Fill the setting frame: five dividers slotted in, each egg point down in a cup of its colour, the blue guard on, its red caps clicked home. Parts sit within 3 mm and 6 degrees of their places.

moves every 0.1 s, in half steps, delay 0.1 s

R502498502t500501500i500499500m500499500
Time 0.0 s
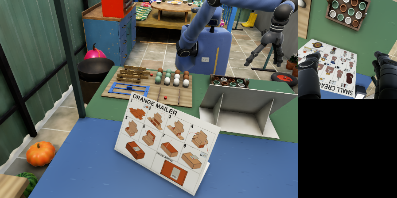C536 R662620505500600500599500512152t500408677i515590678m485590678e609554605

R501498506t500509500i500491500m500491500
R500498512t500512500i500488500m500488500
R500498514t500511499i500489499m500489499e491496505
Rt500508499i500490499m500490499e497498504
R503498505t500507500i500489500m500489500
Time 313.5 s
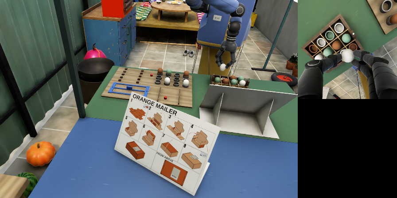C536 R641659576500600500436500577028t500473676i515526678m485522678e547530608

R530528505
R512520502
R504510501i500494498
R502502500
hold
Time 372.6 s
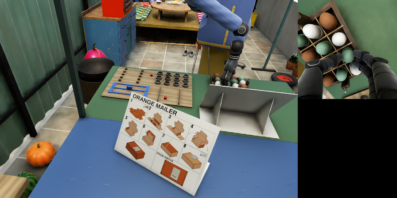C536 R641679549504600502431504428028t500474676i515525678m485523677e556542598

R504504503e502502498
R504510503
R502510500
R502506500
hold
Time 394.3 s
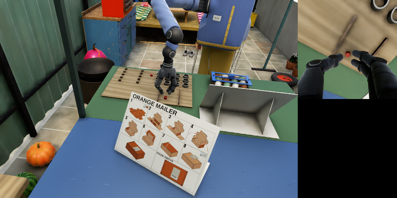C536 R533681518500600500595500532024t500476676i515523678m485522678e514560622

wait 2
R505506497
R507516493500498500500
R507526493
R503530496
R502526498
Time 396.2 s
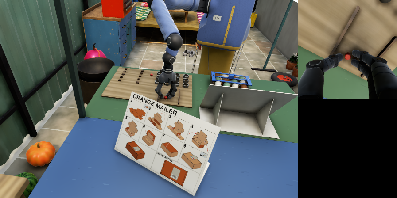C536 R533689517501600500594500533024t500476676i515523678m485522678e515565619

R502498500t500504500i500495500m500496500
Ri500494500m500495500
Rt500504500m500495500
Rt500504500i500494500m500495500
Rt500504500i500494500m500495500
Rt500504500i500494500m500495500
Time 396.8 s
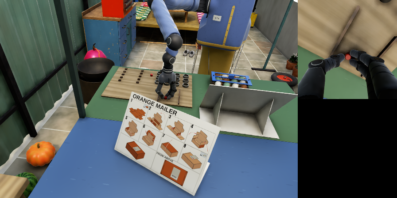C536 R533689517501600500594500533012t500481676i515516679m485516678e515566619

Rt500499500i500499499m500495500
Rt500499500m500495500
Rm500494500
Rt500502499i500498499m500499499
Rt500506498i500496499m500498498
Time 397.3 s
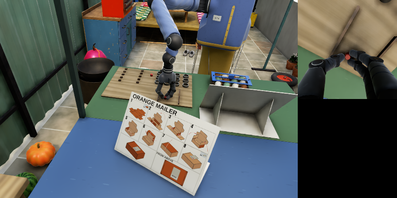C536 R533689517501600500594500533009t500481677i515515678m485510679e515565619

Rt500508497i500494498m500497498
R504494501m500496498
R504482501t500505499i500495499m500497499
R504466503
R504442503500502500500
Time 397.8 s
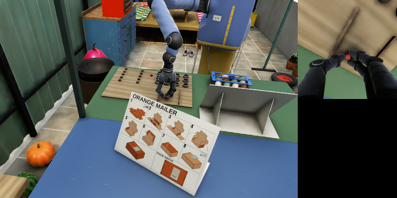C536 R533686517501600499594500533007t500482677i515514678m485511678e515564620

R507422505502504500500t500505498e508462501
R519402509502510500500e509446506
R536398516500514500500e504444513
R556412528500514500500t500506498i500494498m500496499e507434516
R576436540502514500500t500507497i500494497m500495498e508444514
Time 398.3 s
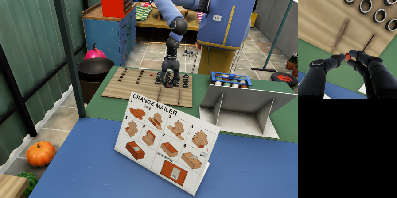C536 R540664521500600499597500524007t500483677i515514678m485511678e515549624

R593462549502514500500i500493497e503472509
R600484552502516500500t500508497m500495498e497494506
R602496553502516498500e506486501
R602498553500514498500e515474497
R604498553500514498500e513484494
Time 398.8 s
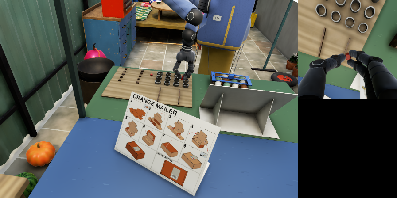C536 R564660534500600499599501511006t500483676i515513678m485510678e516540627

R604498553502514498500e512496490
R602500553502514498500e511506486
R602498553500516498500e513506484
R602498553500516498500e515506482
R602498555502514498500e520508477
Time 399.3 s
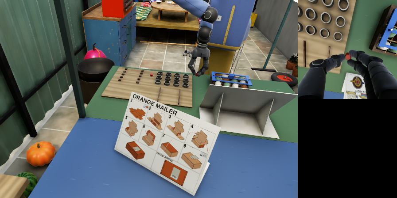C536 R588660546500600499600500498006t500483676i515513678m485510678e519539625

R604498553502514498500e523510474
R602500553500514498500e527508472
R597500550500514498500e532506471
R589502548502514500500
R574506539502510500500
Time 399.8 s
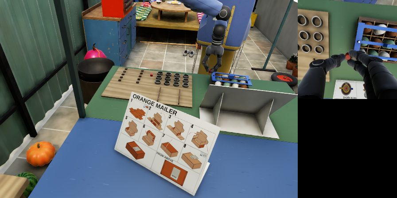C536 R613660560500600499599500485006t500483676i515513678m485510678e526539618

R558512530500506498500t500506498m500497499
R535514518t500505498i500494498
R517514509
R506510503
hold
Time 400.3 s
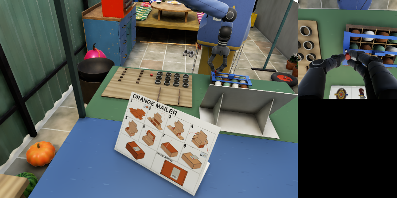C536 R623664566501600499598499482007t500483676i515513678m485510678e531542613

hold
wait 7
R502498498
hold
R504498501
R504498503
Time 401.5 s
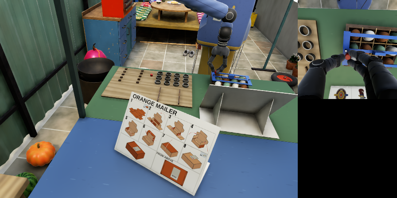C536 R623664565501600499598499482007t500483676i515513678m485510678e531543612

hold
R499504506
R494508511
R494512513m500498499
R496512510
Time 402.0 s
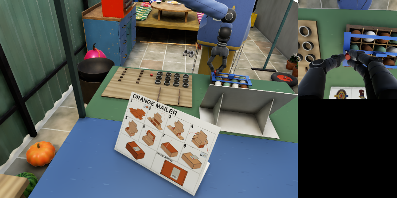C536 R622665566501600499598499482007t500483676i515513678m485510678e530544613

R501512506
R504510503
R504508501
R502508500
R502508500e505502497
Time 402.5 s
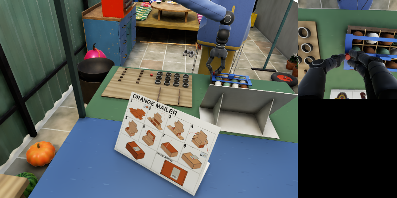C536 R622669568501600499598499482007t500483676i515513678m485511678e529546612

R502508500e505502497
Re502502498
hold
hold
hold
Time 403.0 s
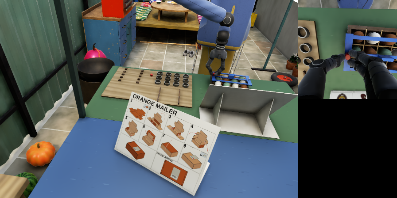C536 R621670568501600500598499482007t500483676i515513678m485511678e530546612

Rt500503499i500497499m500499500
Rt500499500i500499500m500499500
Rt500498500i500502500m500502500
Rt500497500i500503500m500503500
Rt500497500i500504500m500505500
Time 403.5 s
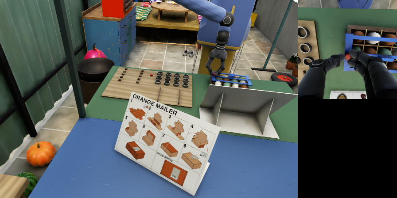C536 R621670568501600499598499482010t500481677i515514678m485512678e530546612

Rt500496500i500506500m500509500
Rt500499500i500506500m500509500
Ri500504500m500506500
Ri500501500m500502500
hold
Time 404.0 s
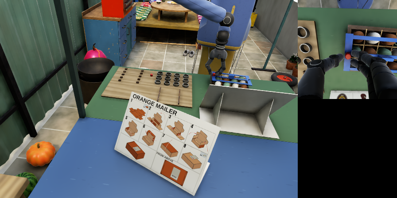C536 R621670568501600499598499482020t500478677i515521678m485521678e530546612

R502496500
R502490500
R504486501
R508482501
R513482498
R519484497
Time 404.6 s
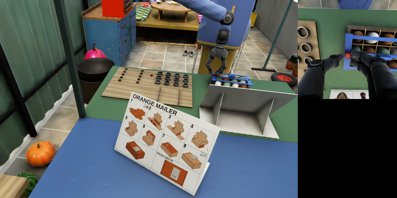C536 R622668568501600499598499482020t500478677i515521678m485521678e530545612

R523490496
R525494496
R521498498
R514500498
R508504499
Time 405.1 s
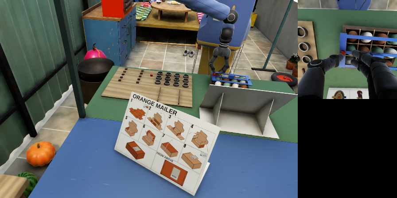C536 R626666566501600499598499482020t500478677i515521678m485521678e534544610

R506508501
R504514503
R504516503
R504522501t500499501
R504526501
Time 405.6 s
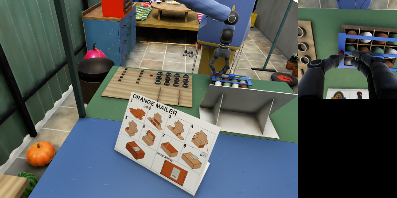C536 R627668566500600499598500482019t500479676i515521678m485521678e535545609

R504528501t500498502
R506528501500500498500t500497502
R506522501
R506512501t500496503
R504500503t500496504
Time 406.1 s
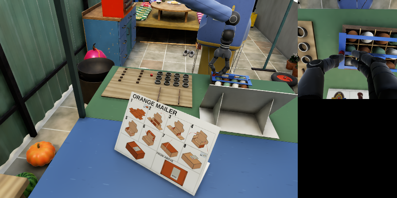C536 R627668566498600500598502482019t500480675i515521678m485521678e537545608

R504492503
R497488504
R489490506
R483494507t500501499e477498516
R481502507t500502498e479500515
